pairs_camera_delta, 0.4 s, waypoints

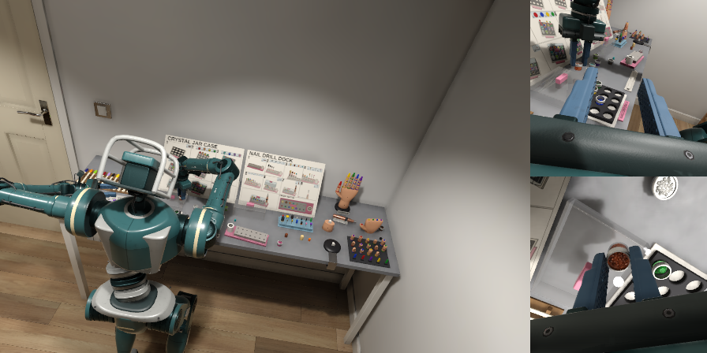R -426 97 1847, -15 76 63, 63 57 -54, 24. L -683 64 1640, 98 1 22, 16 64 -76, 44. Base. Camera 1369, 16 -76 -63

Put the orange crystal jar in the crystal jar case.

R: position x=-71 y=+33 z=-45 rotation rx=-0.1 ry=+0.0 rz=+0.0 grip=-23 | L: position x=+0 y=+0 z=+0 | base forward=+0 left=+0 turn_left=+0.0
